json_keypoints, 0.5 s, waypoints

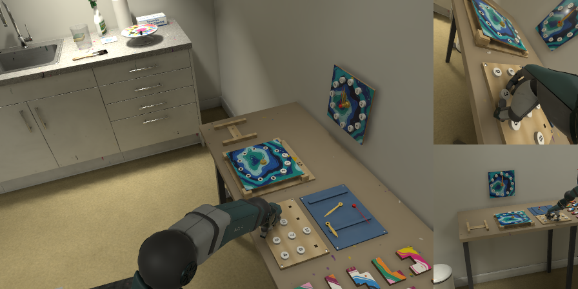R 435 -473 -3, 0 0 -100, 63 -78 0, 17, tips 17 24 106, 17 69 107, 6 43 75. Base. Camera -176 -183 872, 77 -18 -61, -29 -95 -9
{"arm": {"points": [435.4, -473.3, 116.8, 423.1, -458.7, -3.1, 446.6, -487.6, -3.2], "thumb": [17.0, 24.0, 106.0], "index": [17.2, 69.3, 107.4], "middle": [6.4, 43.4, 74.5]}, "base": [0.0, 0.0, 0.000]}

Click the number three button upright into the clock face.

{"arm": {"points": [435.5, -472.4, 117.2, 425.6, -461.2, -2.8, 444.4, -484.6, -2.8], "thumb": [17.0, 28.9, 106.0], "index": [17.2, 64.3, 107.4], "middle": [6.5, 43.4, 74.7]}, "base": [-1.0, 0.0, -0.001]}
